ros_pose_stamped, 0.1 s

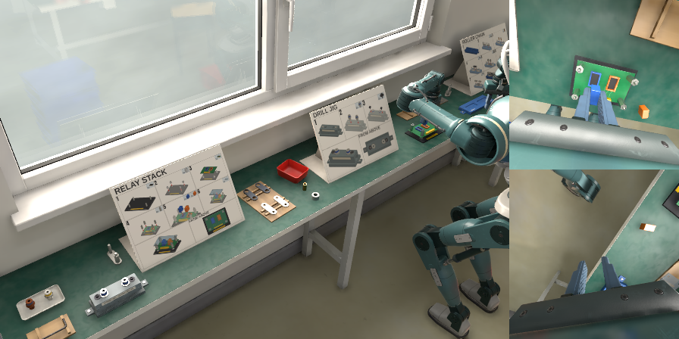R 301 -319 130, 1 0 -100, 72 70 0, 28. L 448 -44 83, 1 1 -100, 3 -100 -1, 15. Base. Camera -602 1675 1229, 64 -46 -61, -58 -81 0
right_pose: {position: {x: 0.3006, y: -0.3187, z: 0.1295}, orientation: {x: 0.390, y: 0.921, z: 0.001, w: 0.003}}
right_gripper: {position: 0.0277}
left_pose: {position: {x: 0.4484, y: -0.0438, z: 0.0827}, orientation: {x: -1.000, y: -0.014, z: -0.003, w: 0.004}}
left_gripper: {position: 0.0148}
base: {forward: 0.0000, left: 0.0000, turn_left: 0.000}

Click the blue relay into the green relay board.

left_pose: {position: {x: 0.4526, y: -0.0430, z: 0.0787}, orientation: {x: -1.000, y: -0.014, z: -0.004, w: -0.002}}
left_gripper: {position: 0.0072}
base: {forward: 0.0000, left: -0.0002, turn_left: 0.000}
